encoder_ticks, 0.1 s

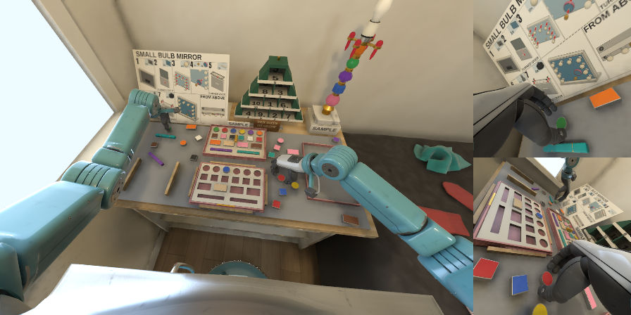R joints 32 38 -42 110 45 -62 -1, 461 -136 798, 1 1 -100, 68 73 2, 35, tips 15 21 124, 21 71 125, 4 72 125. L joints 53 18 -17 57 7 -64 29, 680 350 818, 2 1 -100, -92 -38 -2, 38, tips 15 -20 124, 21 -73 126, 4 -73 125. Torso joints 285. Base. Head 4 54. Camera 150 5 1330, 59 4 -81, 7 -100 0
2409,2479,1571,3301,2560,1344,2031,35,15,21,124,21,71,125,4,72,125,2649,2256,1859,2697,2132,1323,2372,38,15,-20,124,21,-73,126,4,-73,125,285,0,0,2048,2095,2662

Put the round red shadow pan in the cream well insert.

2408,2478,1570,3299,2559,1347,2029,29,15,24,124,21,66,125,4,68,125,2649,2256,1859,2697,2133,1323,2372,38,15,-21,124,21,-73,125,4,-73,125,285,0,0,2048,2096,2661
